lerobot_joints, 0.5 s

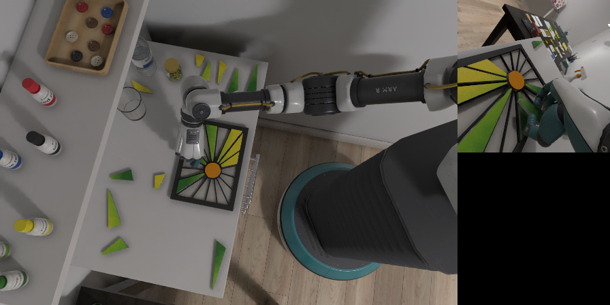R joints 33 26 65 59 -84 -88, 556 -346 37, 25 -3 -97, 27 96 4, 8, tips 18 30 107, 18 62 109, 7 45 63, -10 42 56, -22 42 51. Torso joints 438. Base. Camera 529 -74 1038, -8 -23 -97, -94 33 -1
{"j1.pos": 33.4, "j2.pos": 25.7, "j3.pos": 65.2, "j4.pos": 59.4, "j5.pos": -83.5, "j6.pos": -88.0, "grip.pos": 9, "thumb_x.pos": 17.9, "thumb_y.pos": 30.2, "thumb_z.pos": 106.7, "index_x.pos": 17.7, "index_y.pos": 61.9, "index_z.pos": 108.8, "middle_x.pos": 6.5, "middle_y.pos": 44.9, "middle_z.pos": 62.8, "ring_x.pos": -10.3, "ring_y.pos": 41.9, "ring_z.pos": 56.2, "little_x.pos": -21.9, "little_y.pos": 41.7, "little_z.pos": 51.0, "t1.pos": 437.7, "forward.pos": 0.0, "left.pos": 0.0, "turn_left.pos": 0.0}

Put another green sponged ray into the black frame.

{"j1.pos": 38.4, "j2.pos": 19.5, "j3.pos": 58.5, "j4.pos": 54.4, "j5.pos": -83.2, "j6.pos": -93.3, "grip.pos": 0, "thumb_x.pos": 17.6, "thumb_y.pos": 34.9, "thumb_z.pos": 103.4, "index_x.pos": 19.2, "index_y.pos": 53.8, "index_z.pos": 104.9, "middle_x.pos": 6.5, "middle_y.pos": 45.0, "middle_z.pos": 62.7, "ring_x.pos": -10.4, "ring_y.pos": 41.8, "ring_z.pos": 56.5, "little_x.pos": -21.5, "little_y.pos": 41.7, "little_z.pos": 50.8, "t1.pos": 437.7, "forward.pos": 0.0, "left.pos": 0.0, "turn_left.pos": 0.0}
